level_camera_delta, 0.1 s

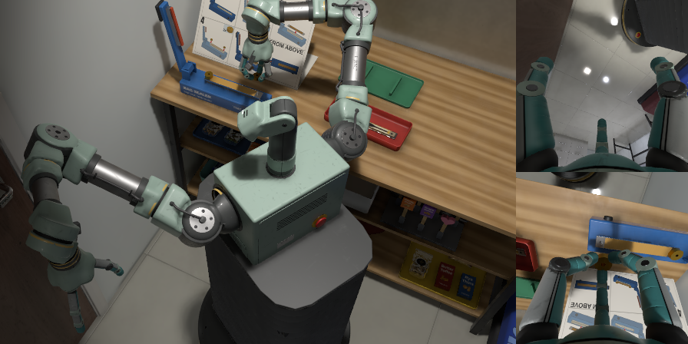R 10 1242 1295, 0 100 0, -68 0 73, 20, tips 0 -15 146, 16 10 145, -18 11 146. L -365 1136 518, 0 100 0, 82 0 57, 142, tips 0 82 147, 71 -41 147, -71 -41 147. Camera 2187, 1 80 59, 100 -1 0

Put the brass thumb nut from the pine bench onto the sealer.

R500503500500500500485t500515492i482491490m520488489 L500500500
